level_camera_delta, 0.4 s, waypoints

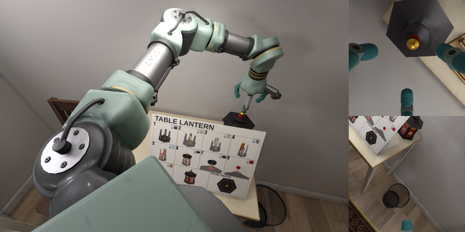R 439 299 -70, -21 52 83, 97 -2 26, 142, tips 0 -82 147, 71 41 147, -71 41 147. L 307 456 505, 13 98 16, -42 20 -89, 78, tips 0 47 146, 41 -24 147, -40 -23 147. Base. Head 52 47. Camera 716, 0 73 68, 100 0 0

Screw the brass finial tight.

R500500500500500500500 L470427504530500474502t500500500i501500500m499499500 B500500500
